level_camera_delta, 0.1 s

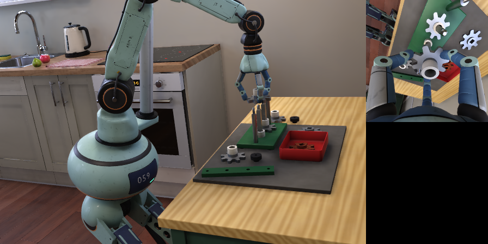R 202 408 1421, 0 100 0, 91 0 -41, 61, tips 0 -39 147, 32 20 146, -33 19 146. Base. Camera 587, -4 31 95, 99 12 0

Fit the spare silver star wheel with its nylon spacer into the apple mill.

R499506500500500500485t500516496i496488498m502490498
